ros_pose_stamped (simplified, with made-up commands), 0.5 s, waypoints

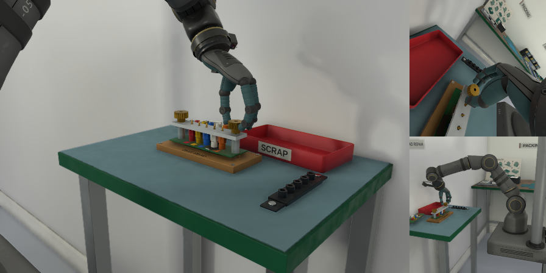R 492 19 74, 0 0 -100, -23 -97 0, 33, tips 13 16 105, 20 62 105, 6 62 105. Base. Camera 39 -319 206, 72 64 -27, 67 -74 0
pose: {position: {x: 0.4923, y: 0.0187, z: 0.0742}, orientation: {x: 0.993, y: -0.116, z: 0.000, w: 0.001}}
gripper: {position: 0.0331}
thumb: {thumb_x: 0.0128, thumb_y: 0.0162, thumb_z: 0.1047}
index: {index_x: 0.0198, index_y: 0.0618, index_z: 0.1053}
middle: {middle_x: 0.0056, middle_y: 0.0619, middle_z: 0.1054}
base: {forward: 0.0000, left: 0.0000, turn_left: 0.000}

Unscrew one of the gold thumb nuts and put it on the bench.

pose: {position: {x: 0.4916, y: 0.0184, z: 0.0740}, orientation: {x: 0.992, y: -0.128, z: -0.001, w: 0.002}}
gripper: {position: 0.0222}
thumb: {thumb_x: 0.0128, thumb_y: 0.0225, thumb_z: 0.1047}
index: {index_x: 0.0198, index_y: 0.0566, index_z: 0.1053}
middle: {middle_x: 0.0056, middle_y: 0.0567, middle_z: 0.1054}
base: {forward: 0.0001, left: -0.0001, turn_left: 0.000}
